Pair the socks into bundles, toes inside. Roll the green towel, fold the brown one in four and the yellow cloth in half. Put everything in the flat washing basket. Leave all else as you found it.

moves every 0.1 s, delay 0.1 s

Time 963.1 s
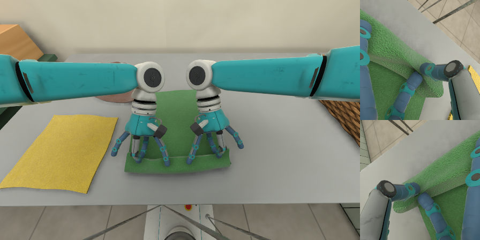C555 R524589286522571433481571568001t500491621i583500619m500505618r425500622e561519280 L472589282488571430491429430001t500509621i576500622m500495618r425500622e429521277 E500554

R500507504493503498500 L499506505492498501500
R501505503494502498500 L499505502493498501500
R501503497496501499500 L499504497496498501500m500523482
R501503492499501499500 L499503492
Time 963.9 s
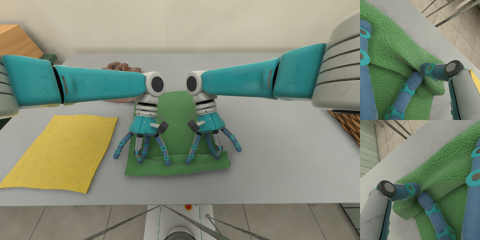C555 R524592286521562424486579560001t500491621i583500619m500505617r425500622e548517278 L472592282490562422495421439001t500509621i576500622m500495618r425500622e438521277 E500554

L500499498
hold
hold
R501499500
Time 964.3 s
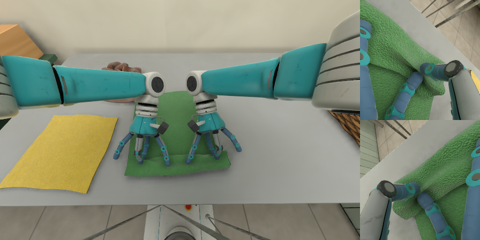C555 R524592286521562424486578560001t500491621i583500619m500505618r425500622e548517278 L472592282490562422495421439001t500509621i576500622m500495618r425500622e438521277 E500554

hold
hold
hold
R500498500503500501500 L500497501503500499500
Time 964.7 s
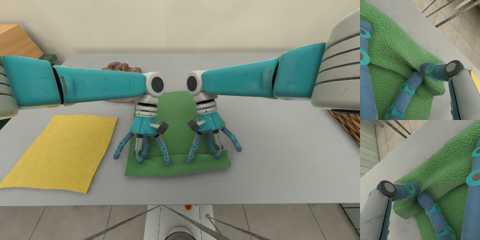C555 R525593286521562424486578560001t500491621i584500618m500505618r425500622e547517278 L472592282490562422495421439001t500509621i576500622m500495618r425500622e438521277 E500554

R500496501506501503500 L500496502507499498500
R501495502508502504500t500517488m500481486 L499495502509498497500t500484489m500519486
R501494502509503504500t500515490m500483489 L499494501509498497500t500486491m500517489e472500501
R501494501509503504500t500513492i503500498m500486492r497500499 L499494501509498497500t500488493i502500499m500514491r498500499
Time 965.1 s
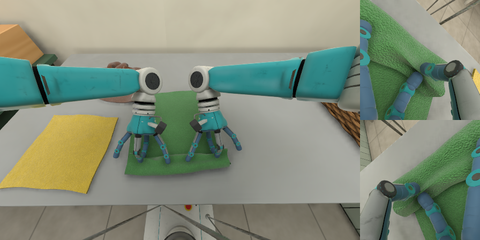C555 R524591287516571431484571569002t500491621i583500619m500506618r425500622e563520279 L472591283494571430494429430001t500509621i576500622m500495618r425500622e427521277 E500554

R501494501509502504500t500505497i504500497m500495498r488500494e529500501 L500494501509497497500t500495497i511500494m500505498r490500495
R500493500510502505500t500497501i508500494m500506504r485500491 L500493500510498496500t500503501i517500490m500493503r484500491
R500492500511501506500t500495502i512500490m500509505r483500489 L500492500512499495500t500505502i515500490m500491504r485500491
R501492499512500507500t500492502i512500490m500513505r489500492 L500492499513500495500t500508502i510500492m500487504r489500492
